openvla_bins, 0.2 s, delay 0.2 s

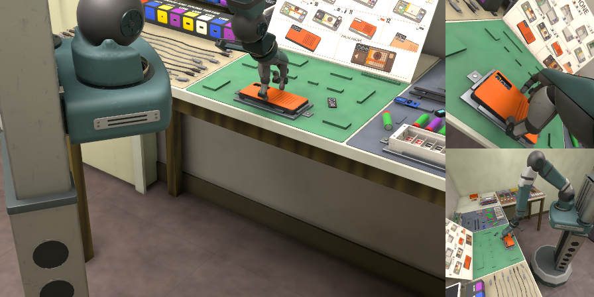R 122 -132 1658, 5 88 48, 60 -41 69, 38, tips 15 11 115, 16 83 117, 6 45 65. Base. Camera 767, 0 -86 -51

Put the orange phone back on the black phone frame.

128 124 126 129 129 128 107 128 126 130 128 130 130 128 128 128 128 128 128
